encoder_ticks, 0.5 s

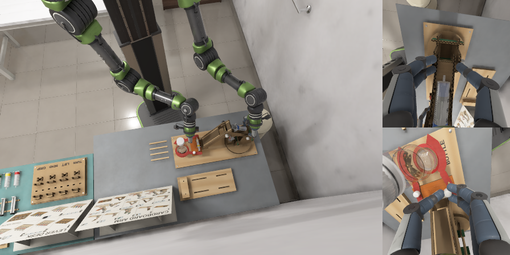R joints -38 12 84 -36 -79 -111, 505 37 936, 1 4 -100, -88 48 1, 4, tips 0 -11 145, 12 10 147, -12 10 147. L joints 14 18 87 19 -70 151, 626 321 1002, -1 0 -100, 97 -24 -1, 38, tips 0 28 145, 12 -26 146, -12 -27 146. Torso joints 780. Base. Camera 879 -124 2096, -34 15 -93, 43 90 -1
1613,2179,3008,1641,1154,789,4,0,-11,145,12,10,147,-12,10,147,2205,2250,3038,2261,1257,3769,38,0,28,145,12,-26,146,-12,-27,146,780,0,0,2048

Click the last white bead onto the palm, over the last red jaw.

1608,2179,2960,1633,1189,822,0,0,-3,141,12,2,144,-12,2,144,2206,2247,3036,2263,1263,3767,39,0,28,145,12,-29,146,-12,-26,147,780,0,0,2048
